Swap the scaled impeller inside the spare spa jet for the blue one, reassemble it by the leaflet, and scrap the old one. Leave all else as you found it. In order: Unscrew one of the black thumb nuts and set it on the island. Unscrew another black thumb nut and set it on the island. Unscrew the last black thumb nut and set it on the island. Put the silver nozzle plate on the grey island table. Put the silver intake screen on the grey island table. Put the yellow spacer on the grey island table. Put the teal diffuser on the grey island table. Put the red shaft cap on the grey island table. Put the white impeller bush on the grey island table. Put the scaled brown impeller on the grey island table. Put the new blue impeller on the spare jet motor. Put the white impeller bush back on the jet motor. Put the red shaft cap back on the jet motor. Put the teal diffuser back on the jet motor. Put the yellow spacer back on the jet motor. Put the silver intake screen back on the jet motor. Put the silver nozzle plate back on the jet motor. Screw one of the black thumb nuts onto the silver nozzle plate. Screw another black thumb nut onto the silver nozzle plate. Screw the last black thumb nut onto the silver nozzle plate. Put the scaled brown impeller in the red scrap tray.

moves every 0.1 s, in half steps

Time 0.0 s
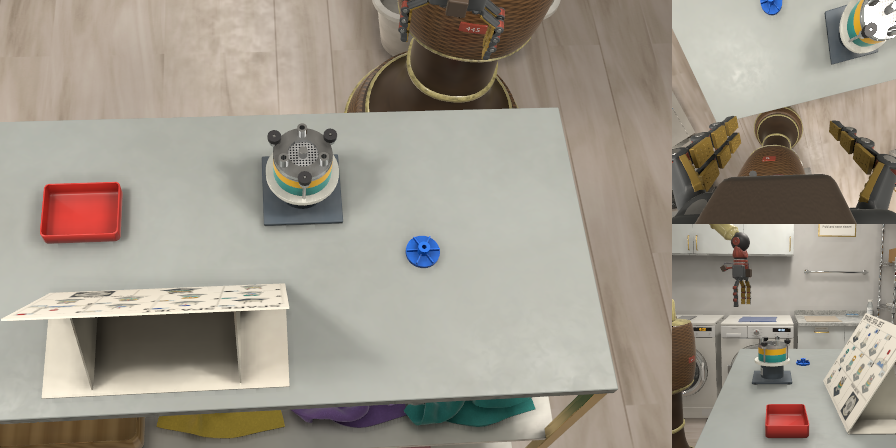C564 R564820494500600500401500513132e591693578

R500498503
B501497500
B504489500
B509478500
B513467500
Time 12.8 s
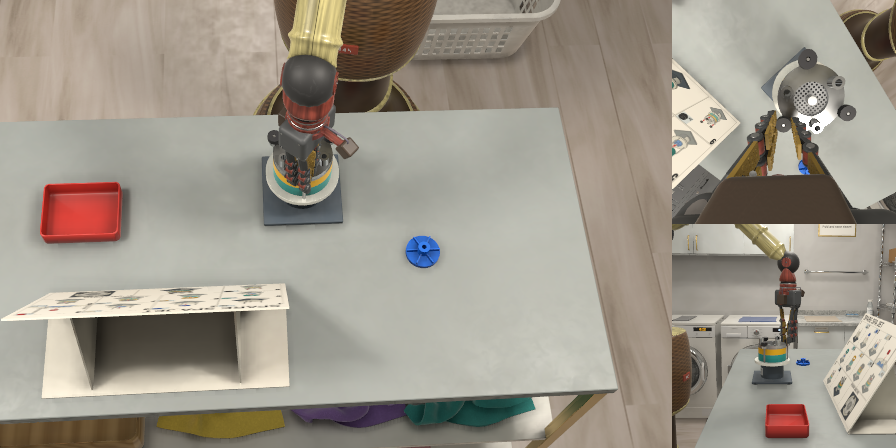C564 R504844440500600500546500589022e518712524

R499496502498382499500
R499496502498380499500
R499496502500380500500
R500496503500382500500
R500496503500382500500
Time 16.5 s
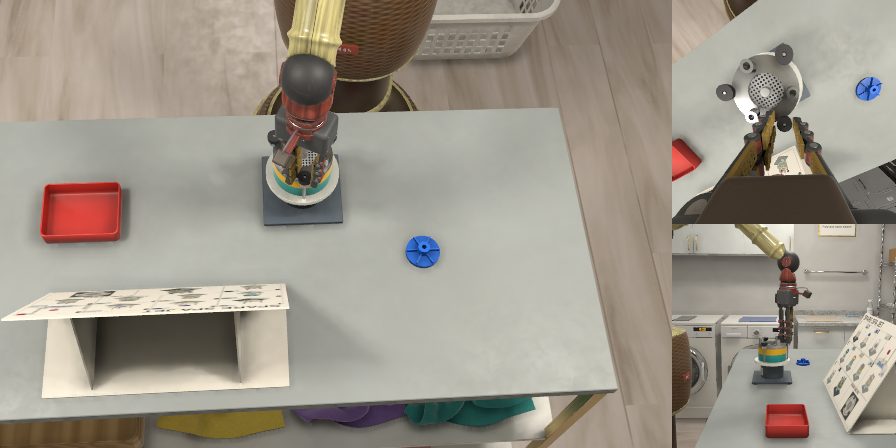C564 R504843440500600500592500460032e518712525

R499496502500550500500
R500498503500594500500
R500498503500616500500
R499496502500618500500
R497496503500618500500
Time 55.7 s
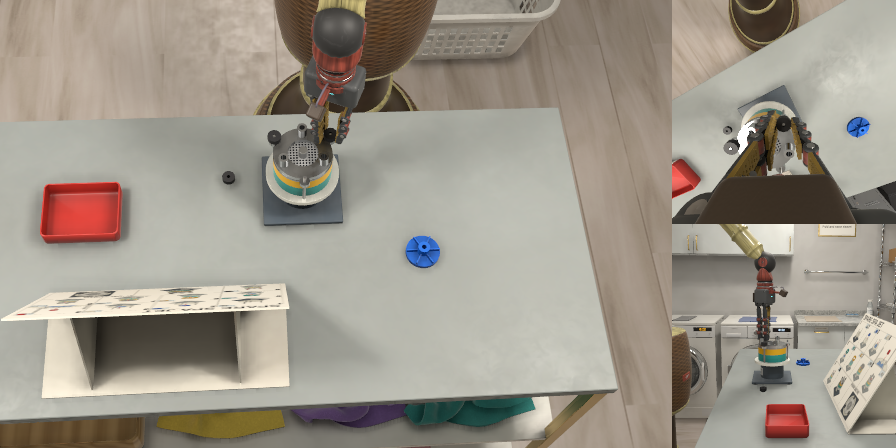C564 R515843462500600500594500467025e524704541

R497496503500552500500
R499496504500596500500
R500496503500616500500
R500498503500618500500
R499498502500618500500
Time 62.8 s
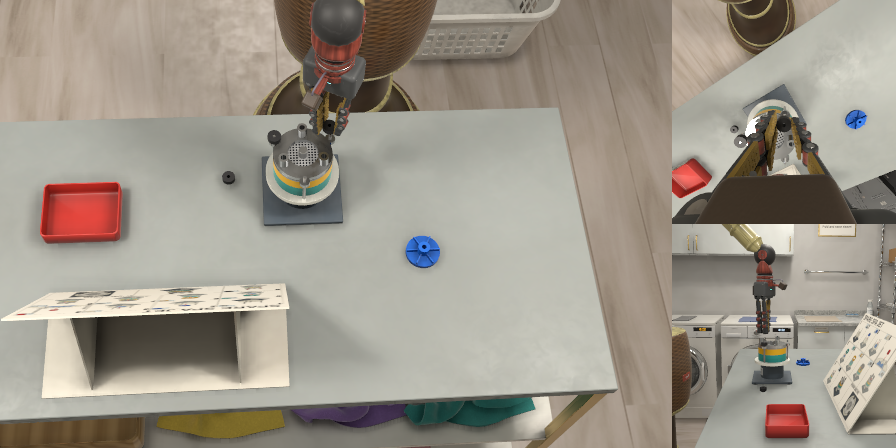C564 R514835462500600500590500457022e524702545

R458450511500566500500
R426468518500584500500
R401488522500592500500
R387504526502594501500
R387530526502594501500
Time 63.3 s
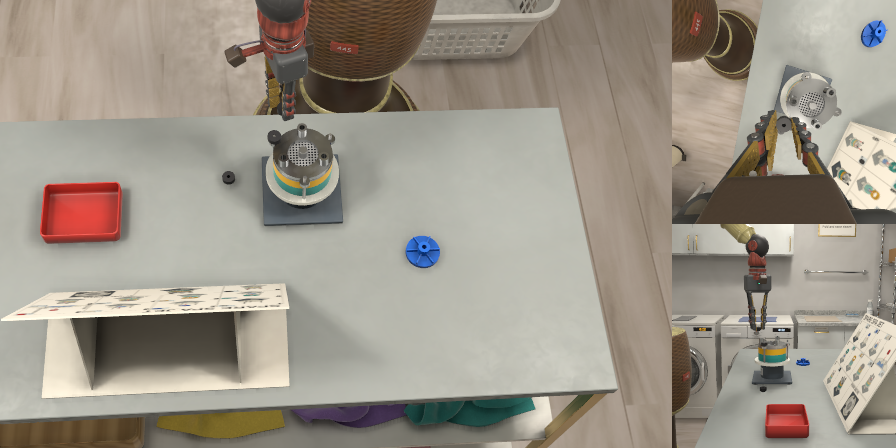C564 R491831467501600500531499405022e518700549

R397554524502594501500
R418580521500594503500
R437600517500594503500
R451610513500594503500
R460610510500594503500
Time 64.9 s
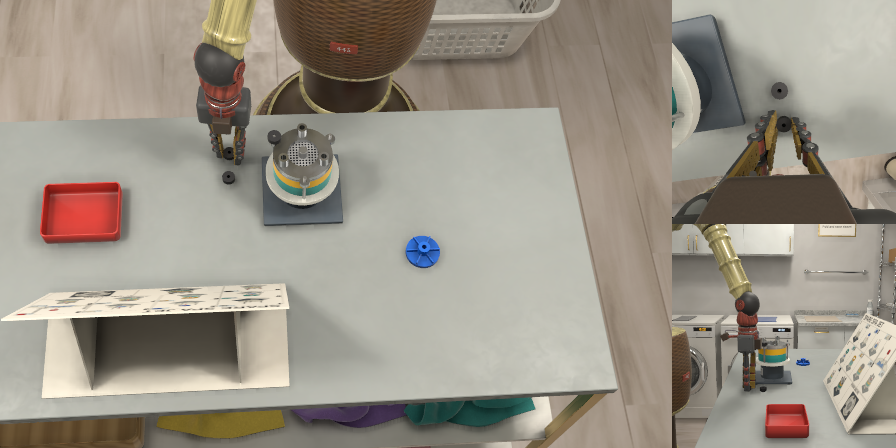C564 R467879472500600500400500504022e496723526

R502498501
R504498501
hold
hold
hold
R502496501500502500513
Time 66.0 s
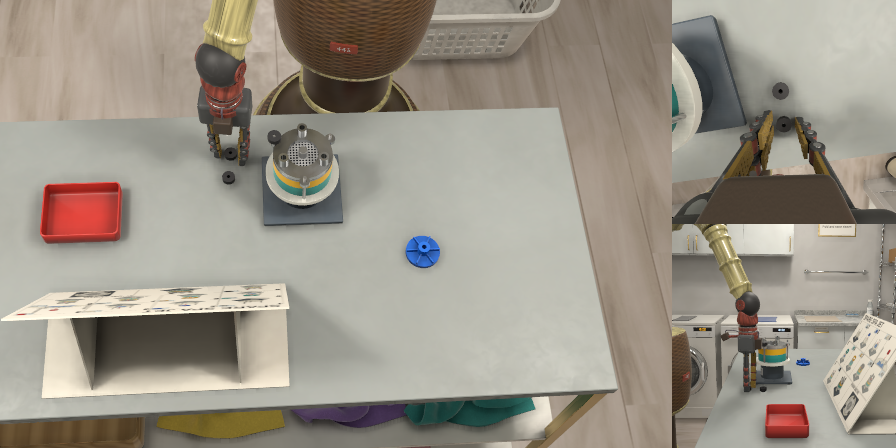C564 R468879472500600500400500505035e496723526

R502480501
R502462501
R503436503
R506414502500502500500
R510396498500514500500
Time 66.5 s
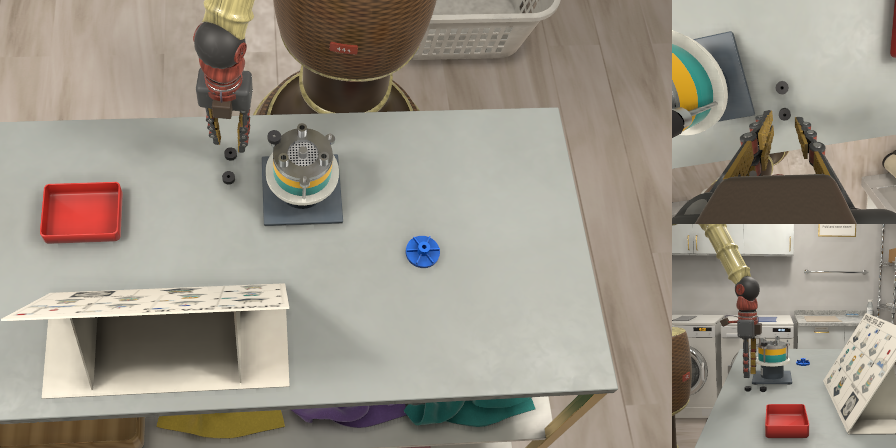C564 R468864472500600500400500506035e500716533

R517390493500526500500
R526390488500534500500
R536396483501536498500
R551416473501536498500
R566442464501534498500
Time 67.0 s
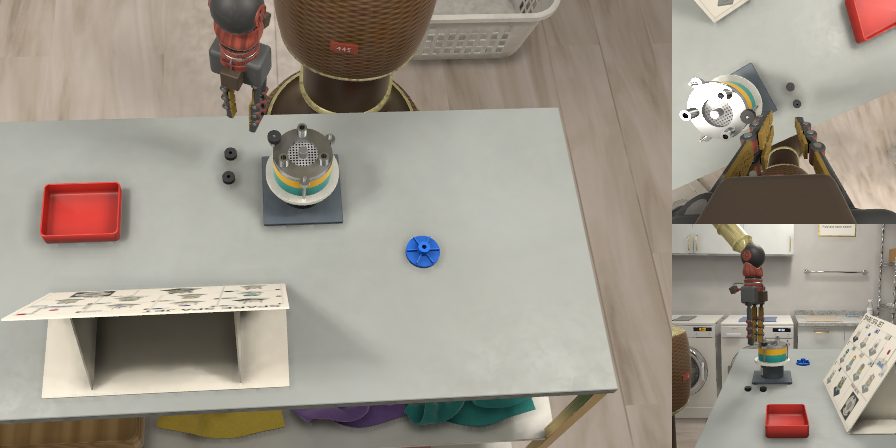C564 R478838467500600499407500537035e509704544

R567470463501534498500
R559492469501536498500
R541504480501536498500
R525504487498532499500
R510500495498520499500
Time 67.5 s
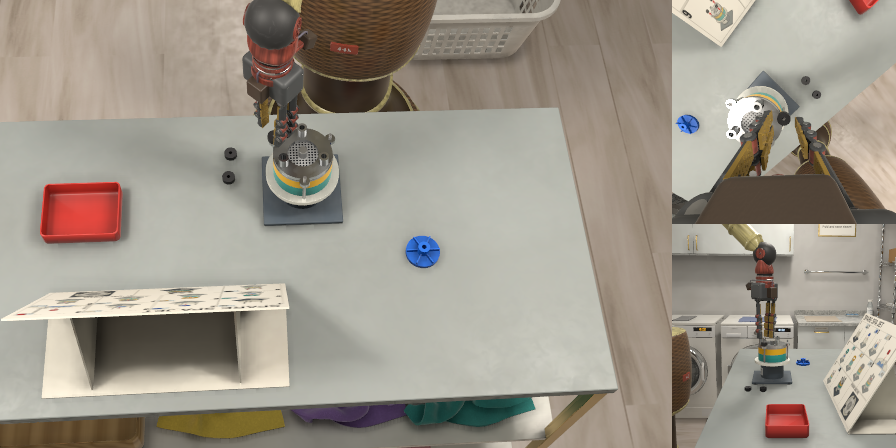C564 R490837460500600500423500563035e515704541

R503498503
hold
hold
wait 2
R499496502
R497496503
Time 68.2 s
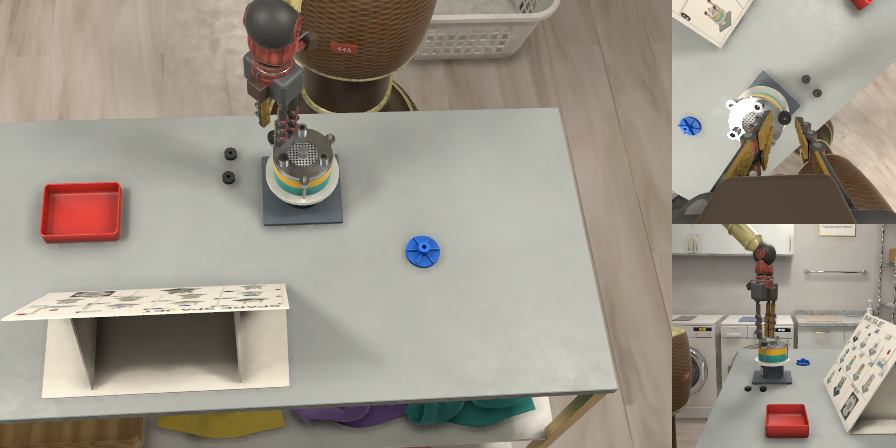C564 R490837460500600500423500564035e515704541

hold
hold
hold
R499514502
R500530503
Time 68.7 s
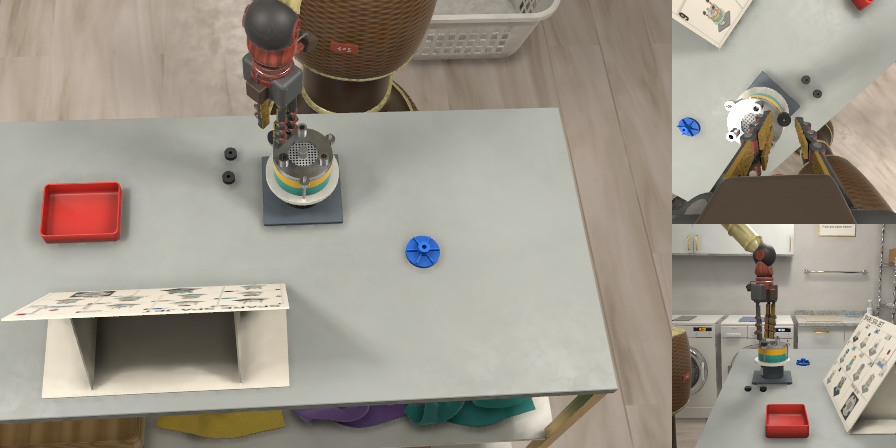C564 R490839460500600500423500564035e514705540

R499532504
R500520503
R500508503
hold
hold
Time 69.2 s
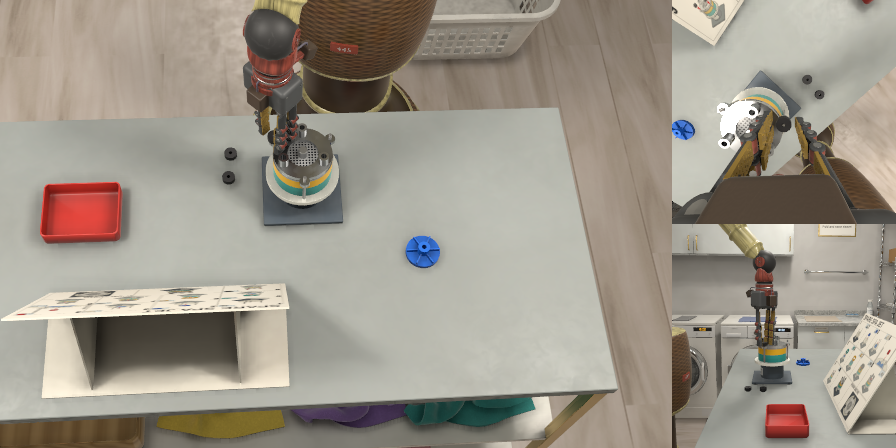C564 R490844460500600500423500564035e514707538

hold
R499498502500500500477
hold
R499496502500498500500
R500496503500490500500
R500496503500454500500
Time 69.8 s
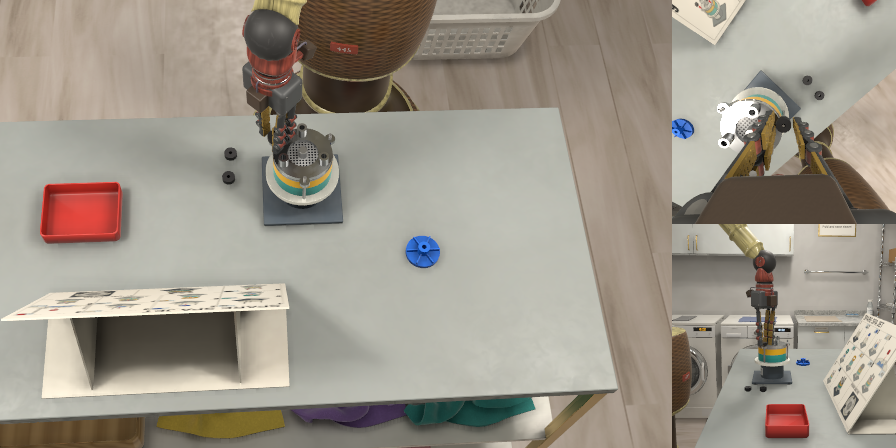C564 R490844460500600500421500562025e513707538

R500496503500414500500
R500496503500394500500
R500496503500390500500
R500496503498390499500
R500496503498390499500
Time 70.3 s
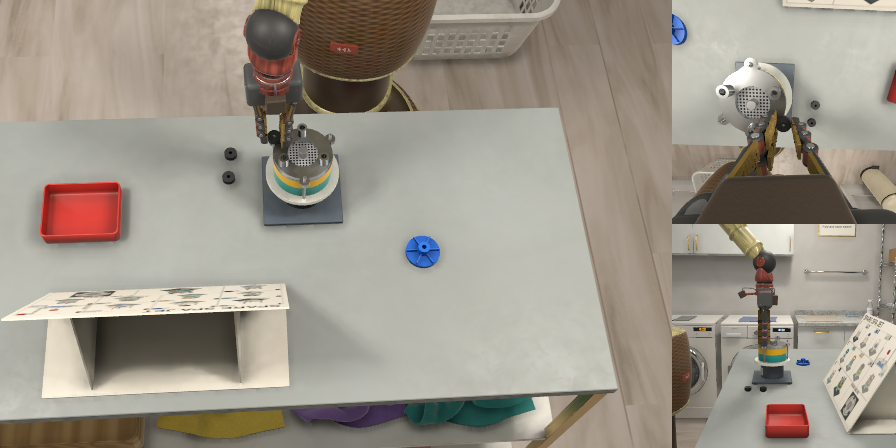C564 R490844460500600500404500474022e514707538

R500496503500392500500
R500496503500392500500
R500496503500390500500
R499496504500390500500
R499496504500390500500
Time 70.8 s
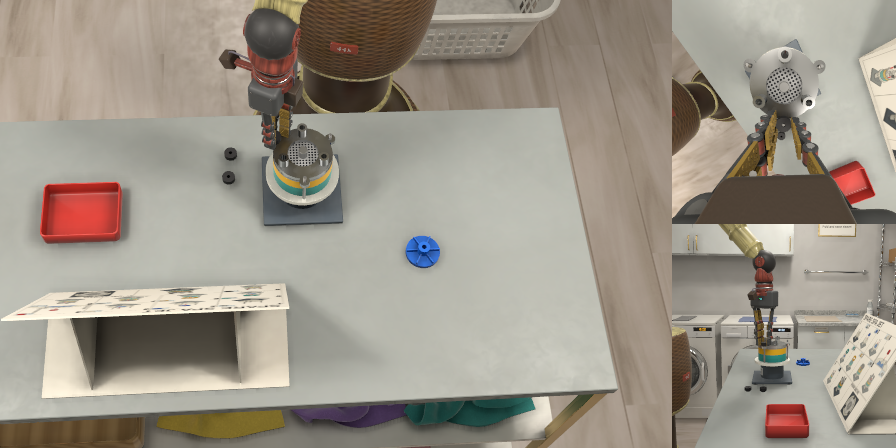C564 R490844460500600500473500404022e514706538

R499496504500390500500
R499496504500392500500
R497496503500392500500
R497496503500390500500
R497496503500398500500
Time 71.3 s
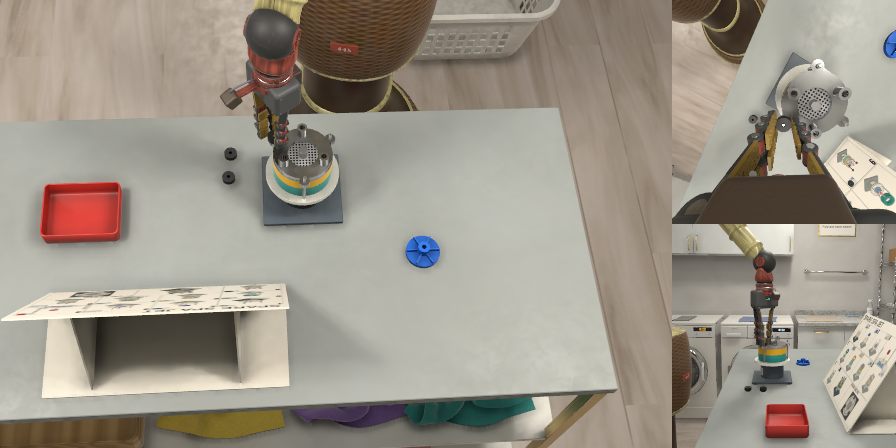C564 R490844460500600500569500427022e514707538

R497496503500436500500
hold
R497496503500496500500
hold
hold
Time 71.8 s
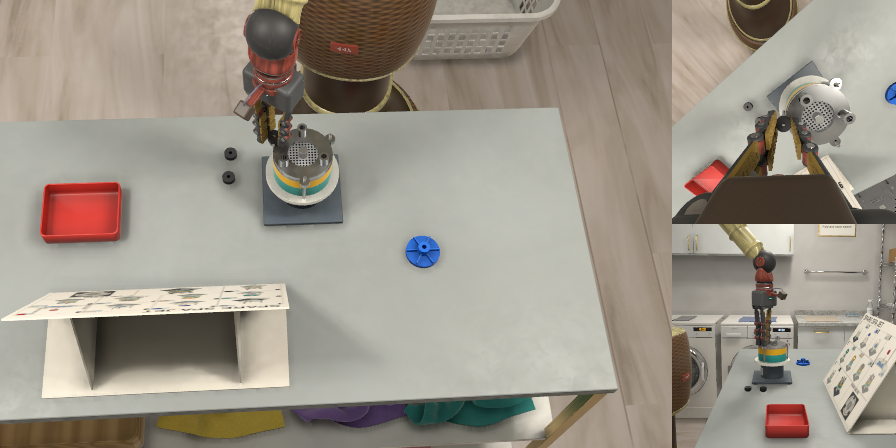C564 R490844460500600500587500450022e514707538

R497496503500502500510
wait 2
R497496503500512500500
R497496503500554500500
R497496503500596500500
R499498502500614500500
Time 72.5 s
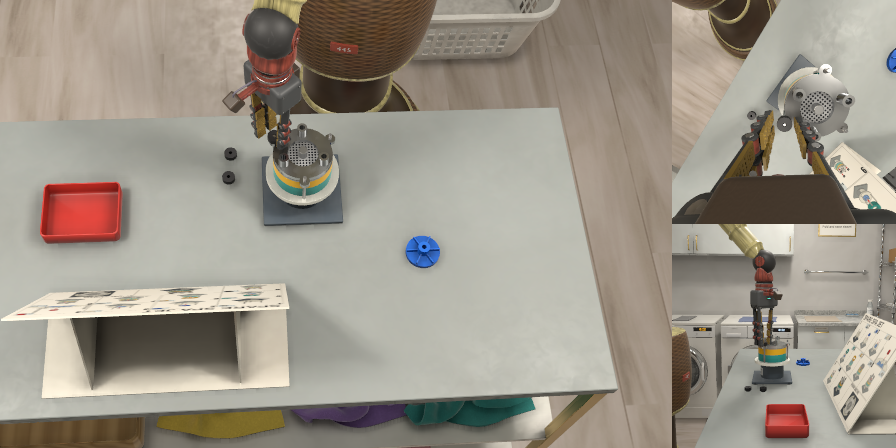C564 R490843461500600500562500421032e513707538

R500498500500618500500
R502498501500620500500
R500496503500620500500
R500496503502618501500
R499496502502618501500
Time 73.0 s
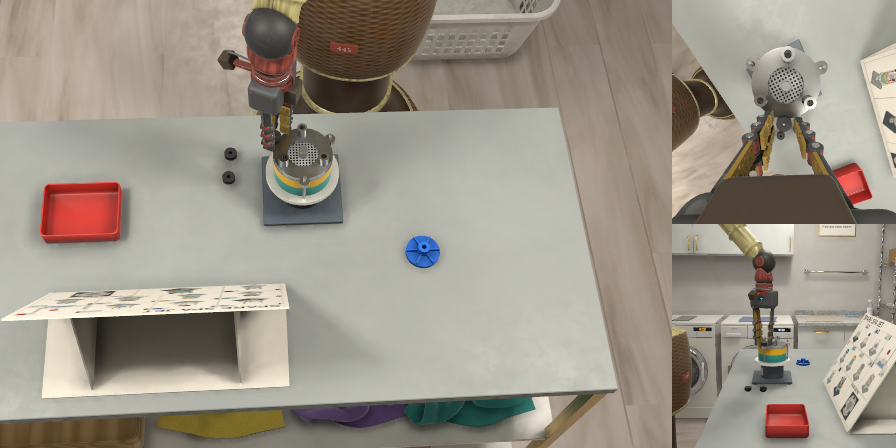C564 R490844460500600500456500410032e514707538

R499498502500618500500
R500498503500618500500
R500496503500620500500
R500496503500620500500
R500496503500618500500
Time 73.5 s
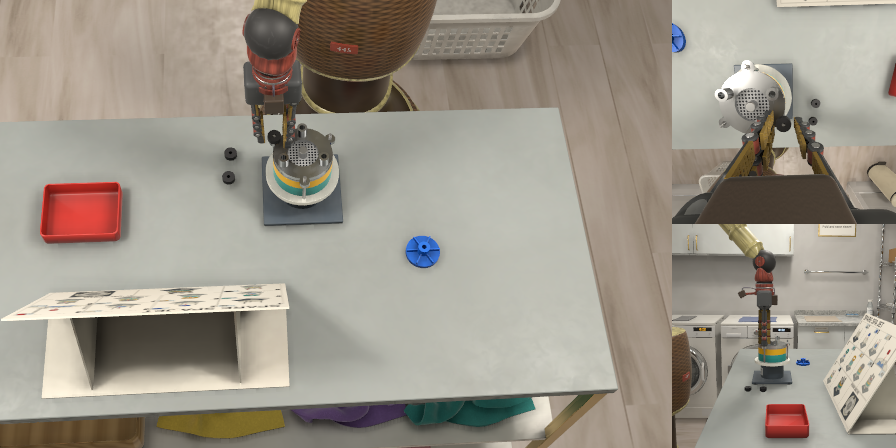C564 R490844460500600500400500501032e514707538

R500498503500618500500
R499498502500618500500
R499496502500618500500
R500496503500620500500
R500496503500620500500
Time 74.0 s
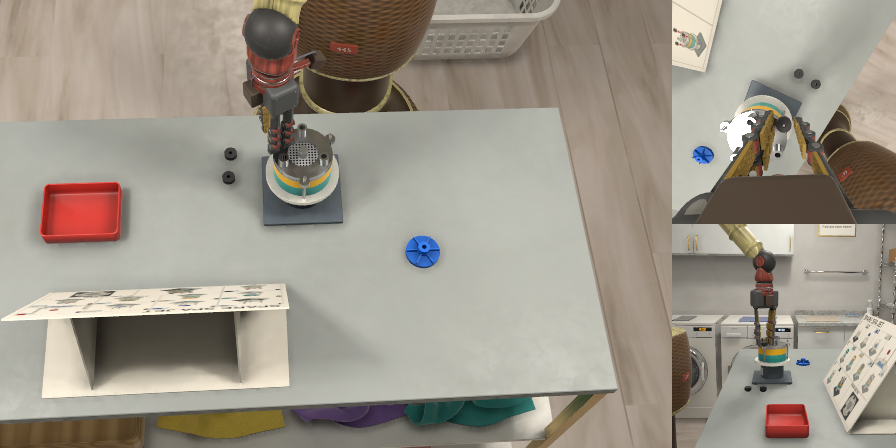C564 R490844460500600500457500590032e514707538

R500498503500618500500
R500496500500618500500
R500498503500618500500
R500496503500618500500
R500496503500620500500
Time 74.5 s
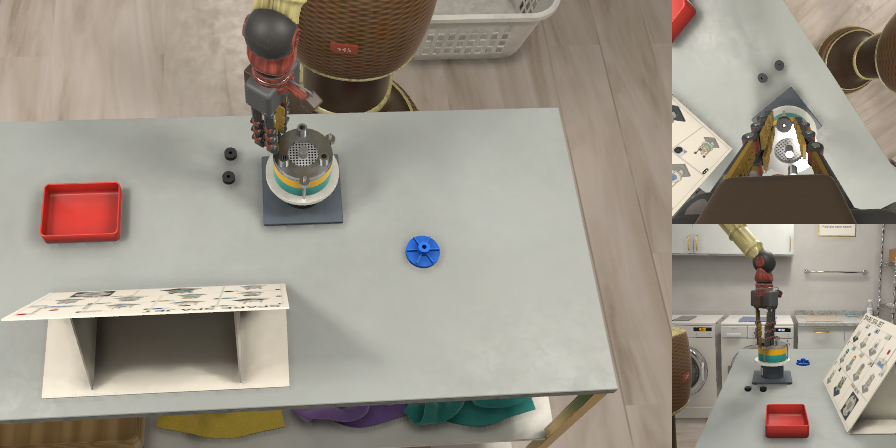C564 R490844460500600500562500578032e513707538

R499496502499620502500
R500498503500618500500
R502498501500610500500
R500496500500568500500
R500496503500524500500
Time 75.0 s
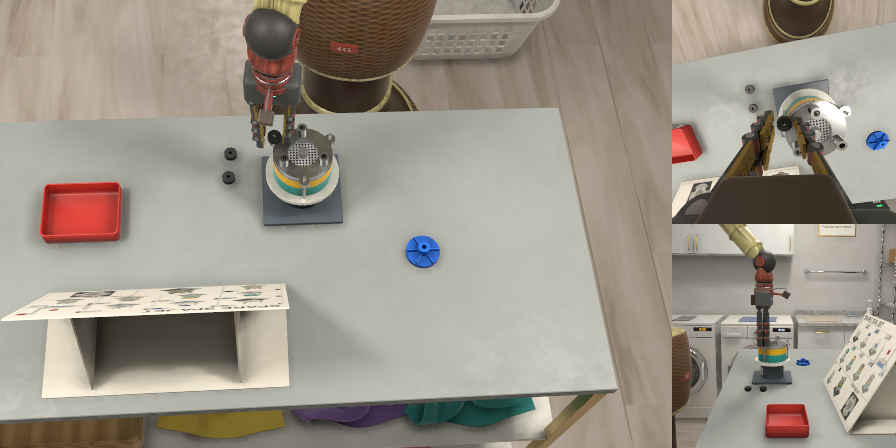C564 R490844460500600500600500493032e514707538

hold
R500498503
R499498502500500500483
hold
R500496503500498500500
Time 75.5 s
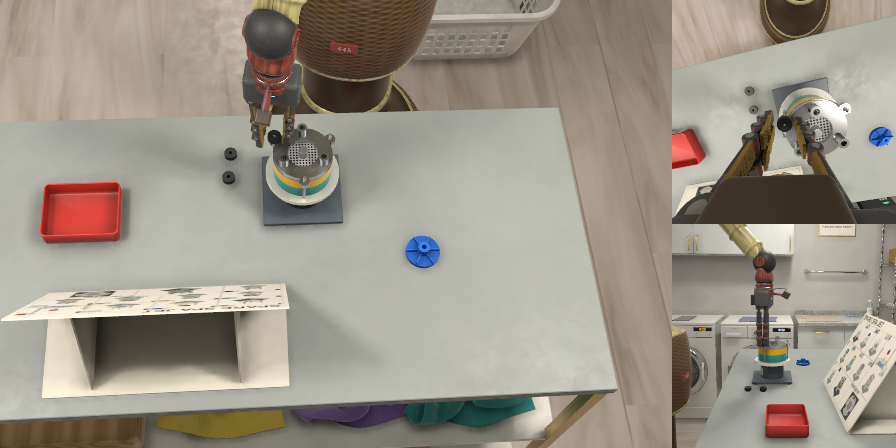C564 R490844460500600500600500491032e513707538

R500496503
R500496503499490502500
R500498503500450500500
R499496502500406500500
R497496503500384500500
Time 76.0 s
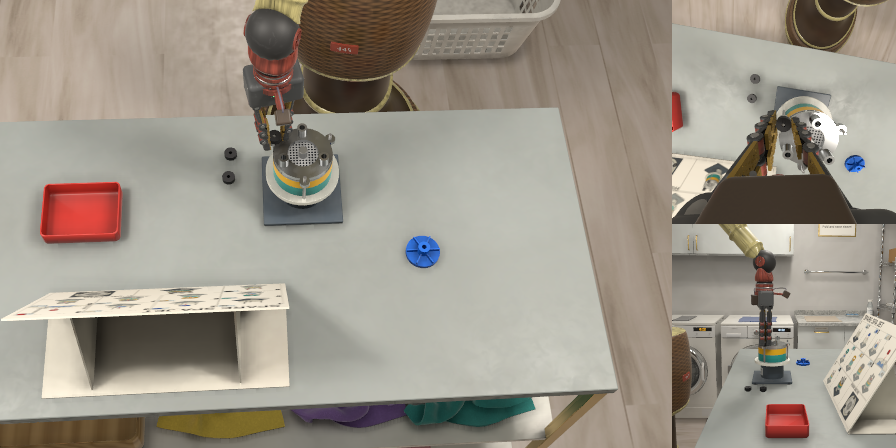C564 R490844460500600500592500539023e514707538

R497496503500380500500
R499496502500380500500
R499496502500382500500
R499496502500382500500
R499496502498380499500
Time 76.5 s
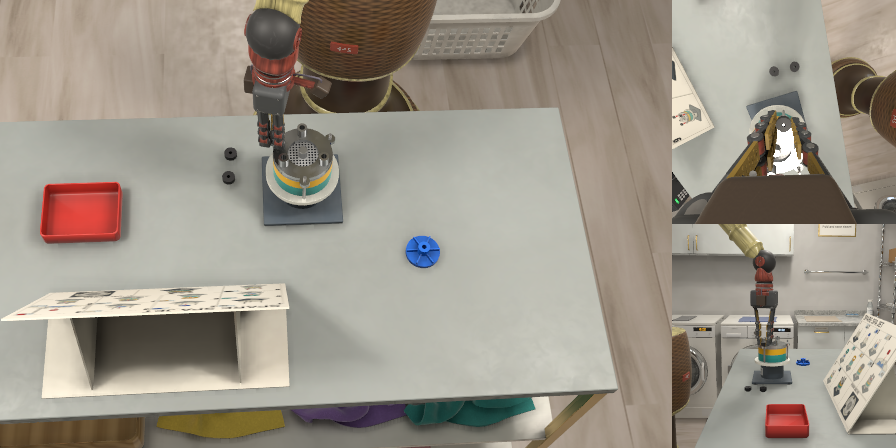C564 R490844460500600500505500600022e514707538

R499496502500380500500
R499496502500382500500
R499496502500382500500
R499496502500382500500
R499496502500380500500
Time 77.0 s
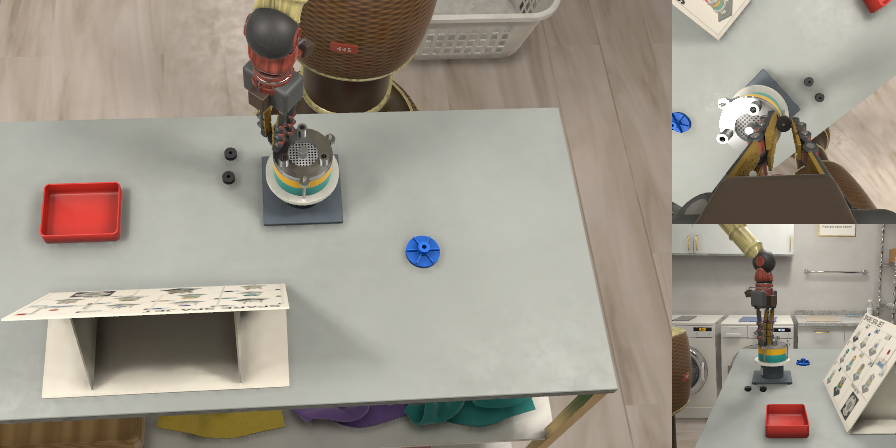C564 R490843460500600500412500548022e514706538

R499496502500380500500
R499496502500382500500
R499496502500382500500
R499496502500380500500
R499496502500380500500
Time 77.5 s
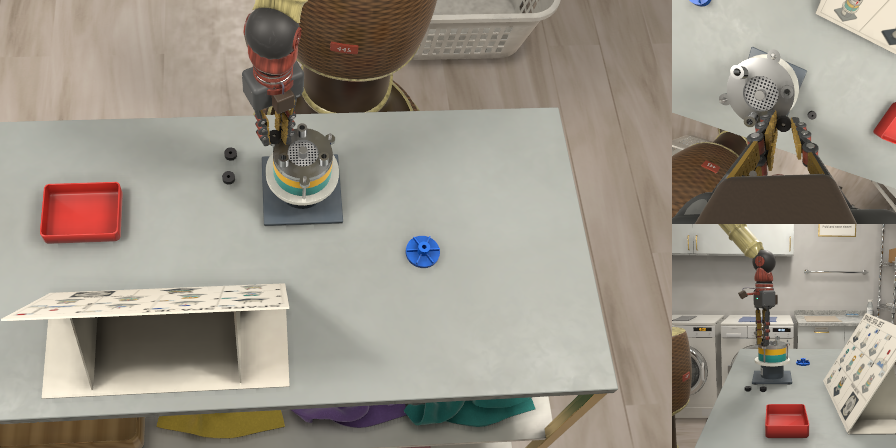C564 R490843460500600500419500442022e514706538

R500496503500382500500
R500496503500382500500
R500496503500382500500
R500496503500382500500
R497496503500380500500
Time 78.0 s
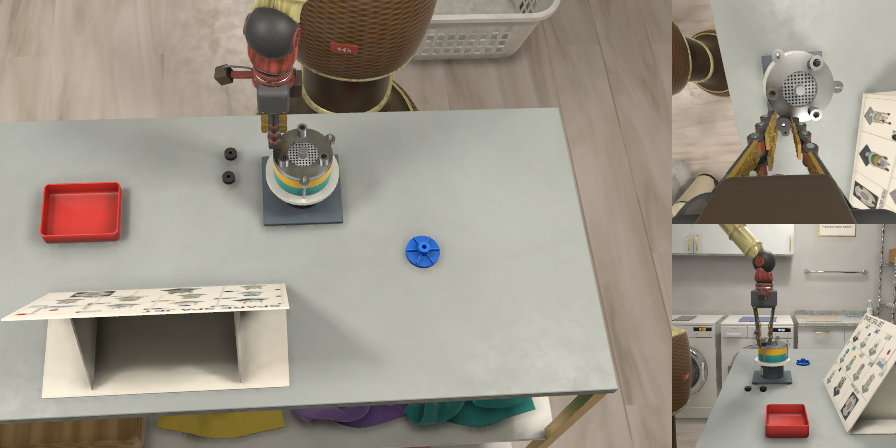C564 R490843460500600500516500401022e514706538

R497496503500380500500
R497496503502382501500
R497496503500390500500
R497496503500430500500
hold
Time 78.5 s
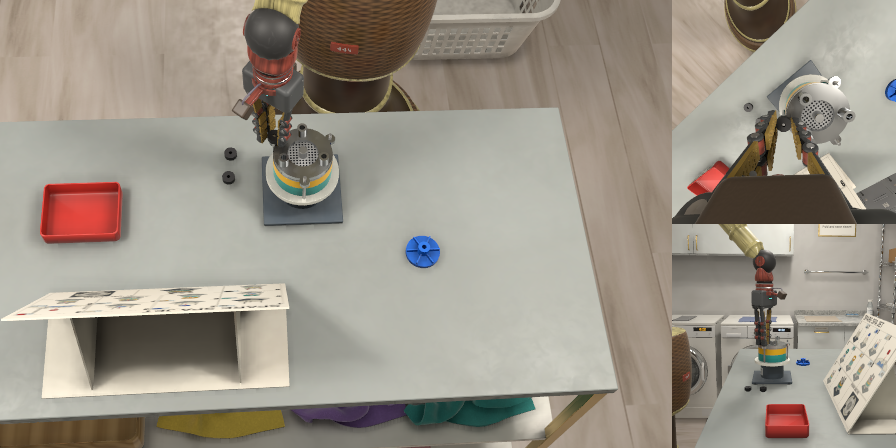C564 R490843460500600500586500449022e514707538

R497496503500496500500
hold
hold
R497496503499502502510
hold
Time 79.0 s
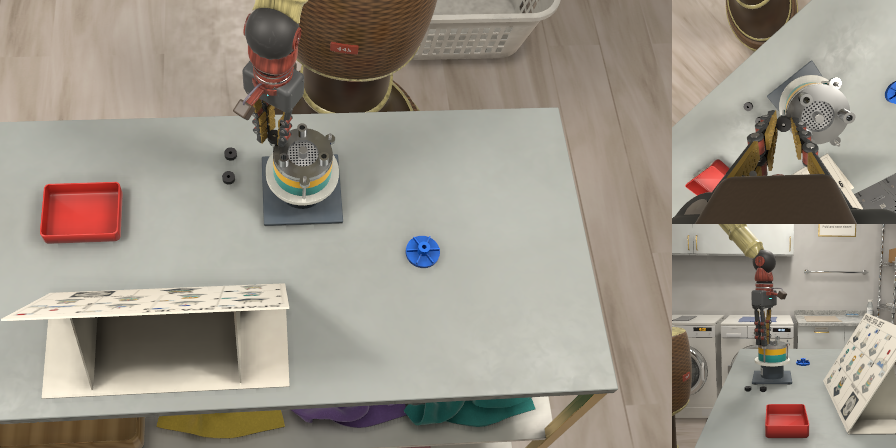C564 R490843460500600500586500449022e514706538

R497496503500502500500
R497496503500510500500
R497496503500552500500
R500496503500596500500
R500498503500616500500
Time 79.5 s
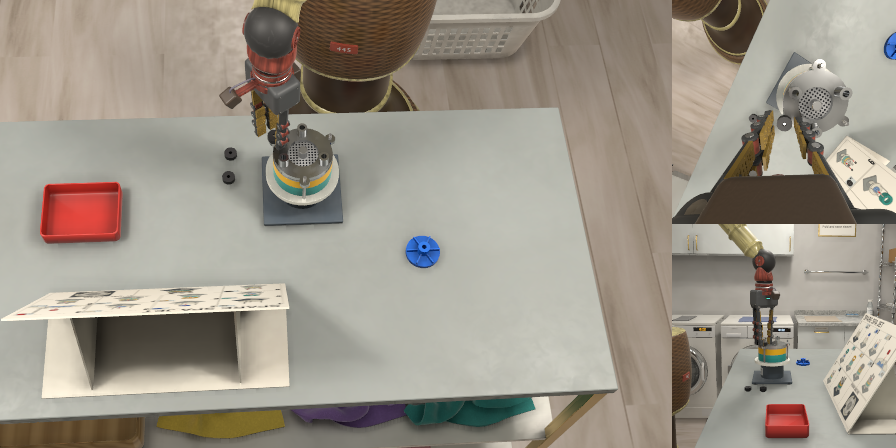C564 R490843460500600500553500415032e514706538

R500498503500618500500
R500498503500620500500
R500496500500620500500
R500496500500618500500
R500496503500618500500
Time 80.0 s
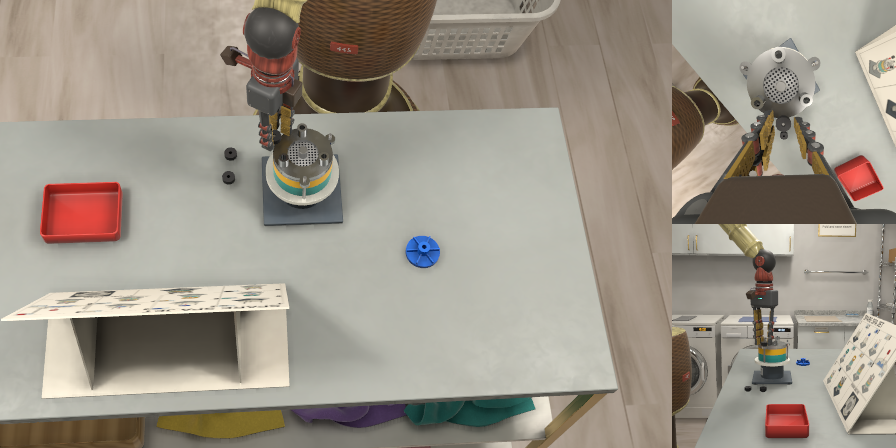C564 R490843460500600500446500416032e514706538

R500498503500618500500
R500498503500618500500
R499496502500620500500
R499496502500620500500
R500496503500618500500
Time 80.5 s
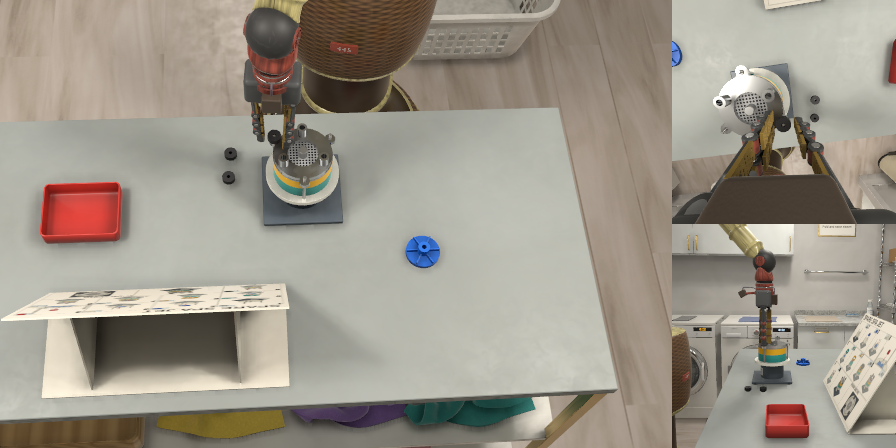C564 R490843460500600500401500512032e514706538

R500498503500618500500
R500498503500618500500
R500498503500618500500
R500496503500620500500
R500496503500620500500
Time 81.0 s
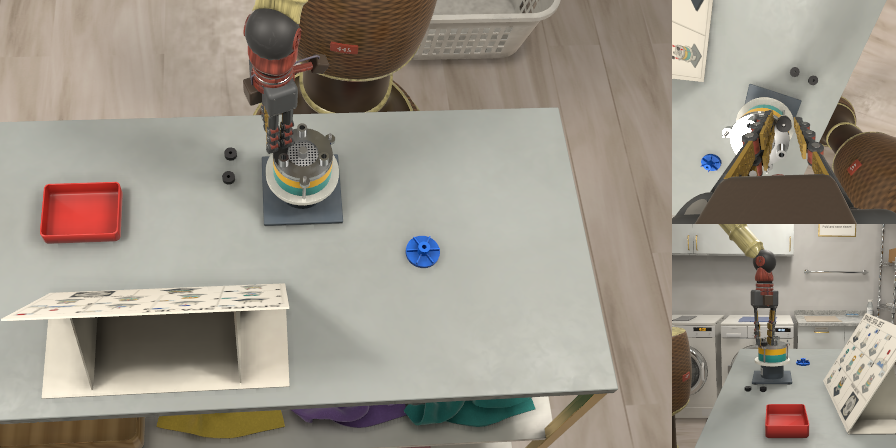C564 R490843460500600500468499595032e514707538

R500496503500618500500
R500496503500618500500
R499498502499618502500
R499498502499618502500
R500496503500620500500
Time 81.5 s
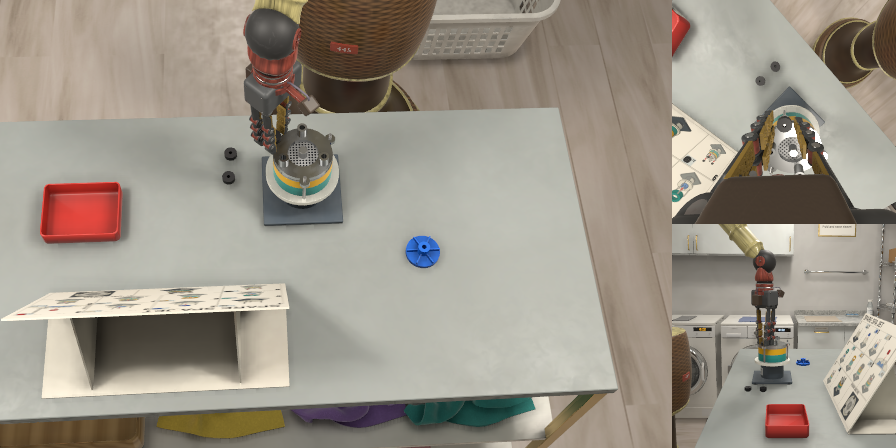C564 R490843460500600500571500571032e514707538

R500496503498620499500
R500498503499618502500
R500498503500610500500
R500496500500568500500
R499496502500524500500
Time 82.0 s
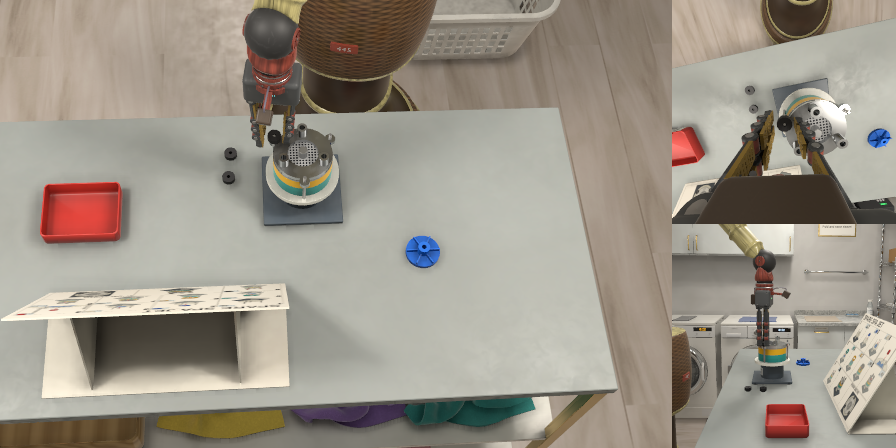C564 R490843460500600500600500492032e514707538

hold
hold
R500496503500500500483
hold
R502498501500498500500
R500498503500490500500
